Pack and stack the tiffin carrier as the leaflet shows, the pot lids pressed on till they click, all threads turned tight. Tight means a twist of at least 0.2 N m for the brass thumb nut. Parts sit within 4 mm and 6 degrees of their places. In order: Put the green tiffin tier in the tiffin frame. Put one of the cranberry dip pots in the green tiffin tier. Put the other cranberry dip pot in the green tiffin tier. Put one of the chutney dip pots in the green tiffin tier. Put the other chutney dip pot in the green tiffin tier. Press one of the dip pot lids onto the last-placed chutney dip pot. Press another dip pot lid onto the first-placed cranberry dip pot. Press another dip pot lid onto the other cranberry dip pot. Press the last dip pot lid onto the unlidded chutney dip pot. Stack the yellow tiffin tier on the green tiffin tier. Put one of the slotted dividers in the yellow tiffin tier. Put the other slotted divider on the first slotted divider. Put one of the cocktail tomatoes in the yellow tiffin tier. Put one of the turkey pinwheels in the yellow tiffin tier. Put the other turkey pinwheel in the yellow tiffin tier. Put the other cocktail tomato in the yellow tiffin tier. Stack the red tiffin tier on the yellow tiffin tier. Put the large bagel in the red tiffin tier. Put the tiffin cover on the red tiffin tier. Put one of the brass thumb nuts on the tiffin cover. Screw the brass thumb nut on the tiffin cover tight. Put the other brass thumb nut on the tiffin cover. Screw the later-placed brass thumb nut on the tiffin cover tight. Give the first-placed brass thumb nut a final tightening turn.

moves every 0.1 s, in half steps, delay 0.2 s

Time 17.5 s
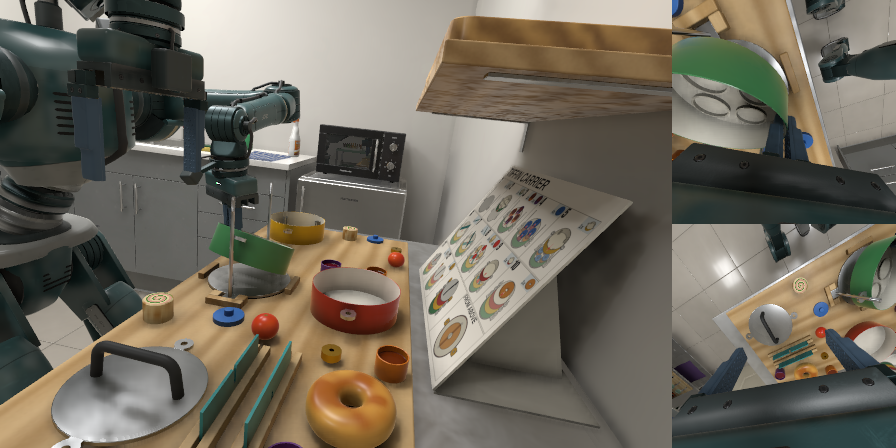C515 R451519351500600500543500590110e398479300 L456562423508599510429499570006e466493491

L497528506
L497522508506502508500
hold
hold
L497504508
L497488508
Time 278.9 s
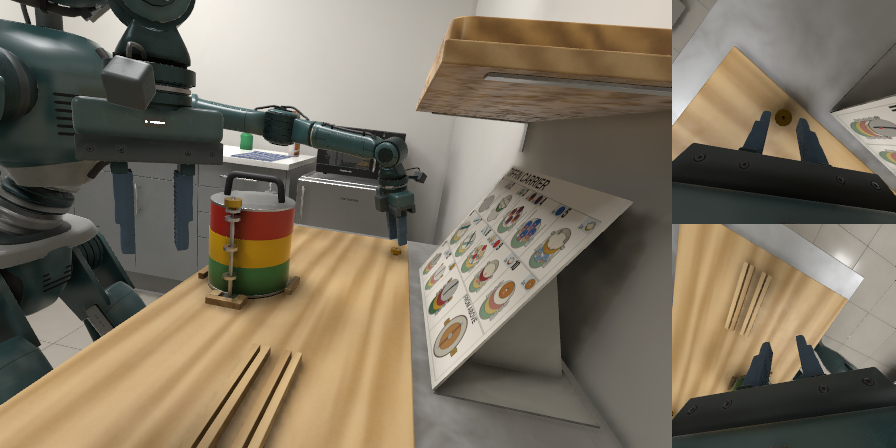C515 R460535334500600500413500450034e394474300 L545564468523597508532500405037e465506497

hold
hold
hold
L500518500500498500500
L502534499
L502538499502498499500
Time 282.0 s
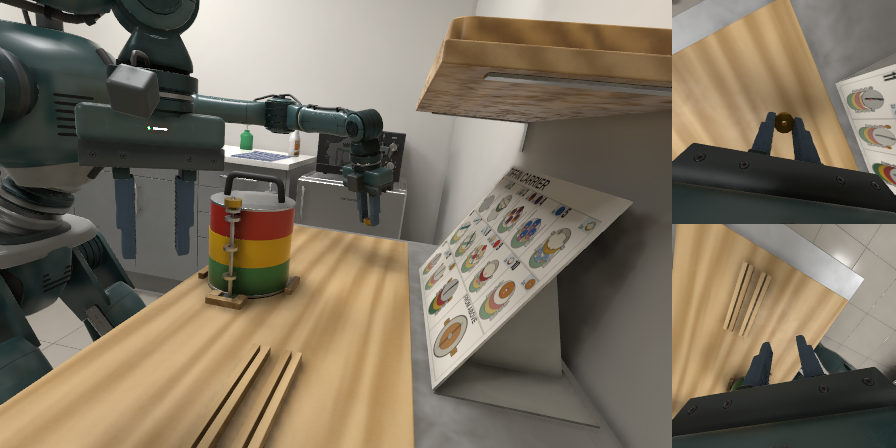C515 R460535334499600500413499450034e394474300 L520549454519597518571499429025e463498504

L422454455499460503500e502472486
L421454455499460503500e503470480
L421452455501460502500e500452478
L421454455499460503500e496436475
L422452455498460501500e492424471
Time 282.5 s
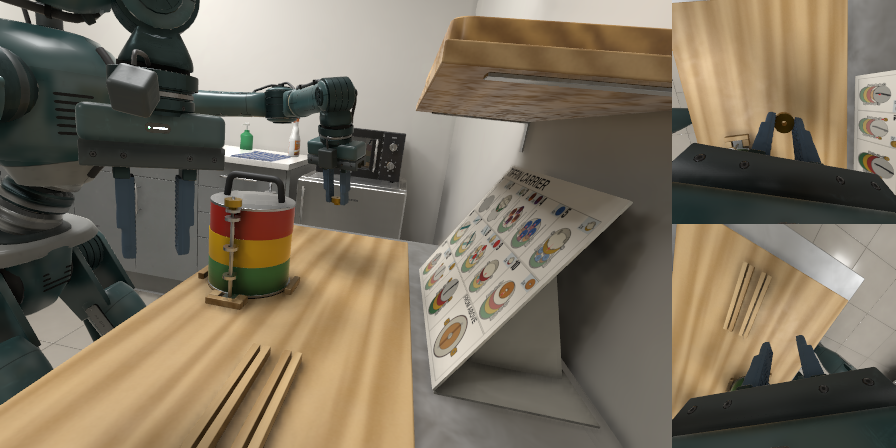C515 R460535334499600500413499450034e394474300 L500537443511597523591499458025e464490500

L422452453498460501500e491434469
L421454455501460502500e487436466
L421460455501460502500e489448465
L426470457499462503500e492464468
L441488465499470503500
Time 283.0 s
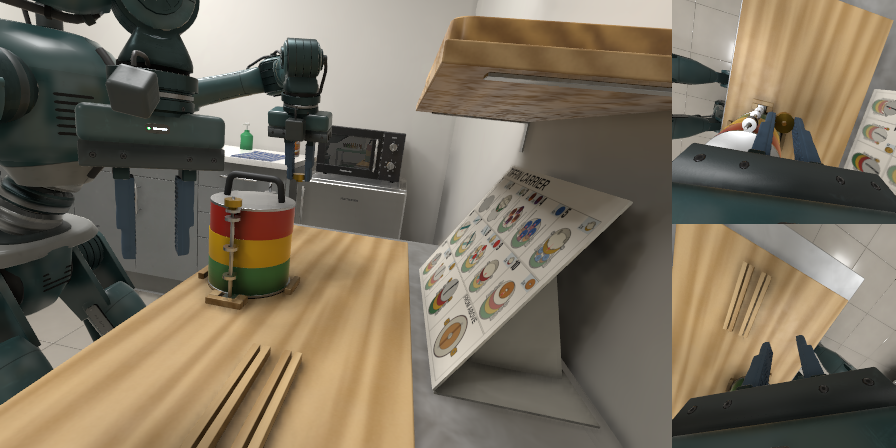C515 R460535334499600500413499450034e394474300 L480525432503597525600499492025e461473492

L461504477498480501500
L480514488500490500500
L491516496
L499512498
hold
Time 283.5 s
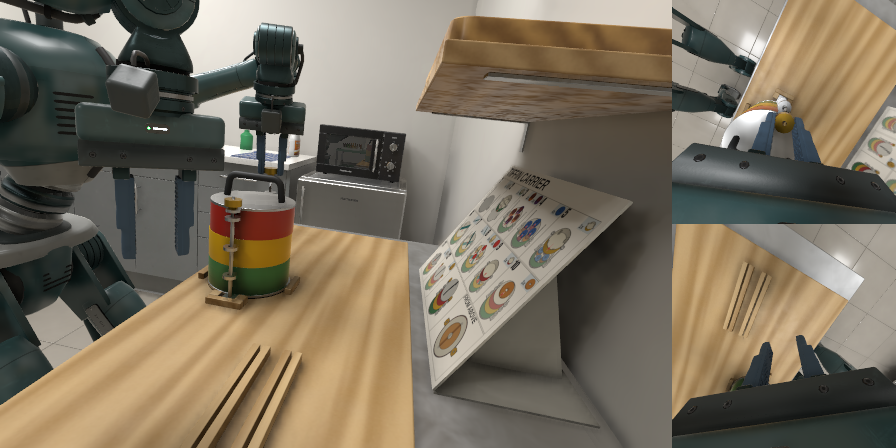C515 R460535334499600500413499450034e394474300 L471526427499597525600499508025e461472488

hold
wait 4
L499502512498500501500
L500506522
L499510521
L499512512
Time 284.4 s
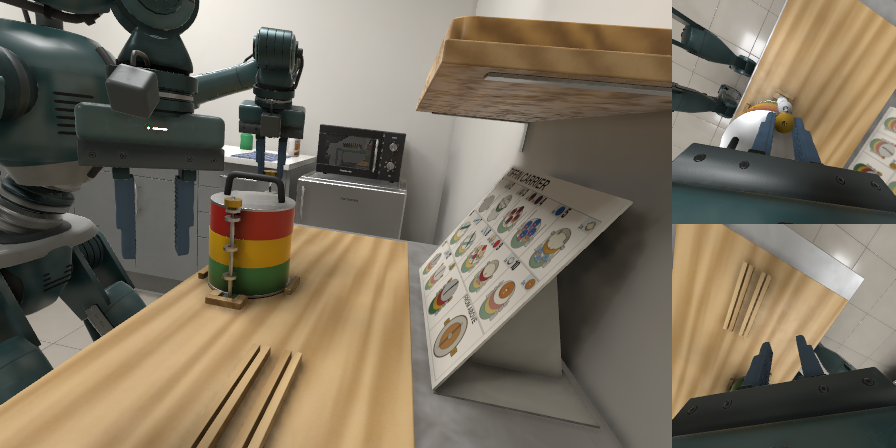C515 R460535334499600500413499450034e394474300 L471527428498597524600500508025e461473491

L500512504
L501512502
L500514500
L500516500
L500516500
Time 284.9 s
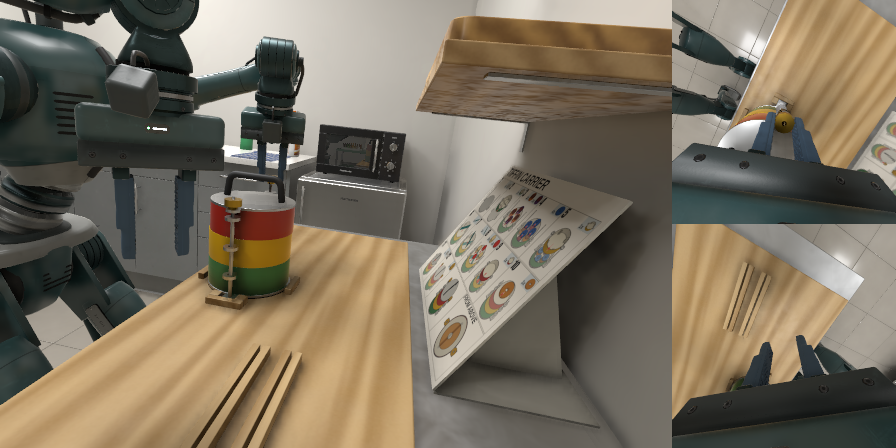C515 R460535334499600500413499450034e394474300 L471530431498597524600500508025e461474492

L500512500
L500508500
hold
hold
L500506500500498500510
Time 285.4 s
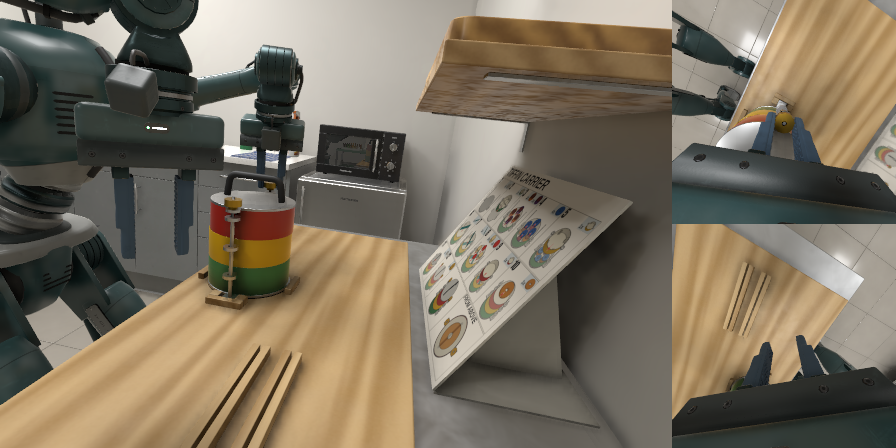C515 R460535334500600500413499450034e394474300 L471533431498597524600500508025e462475492

hold
hold
L500498500
L500498500496502500500
L500498500488500499500
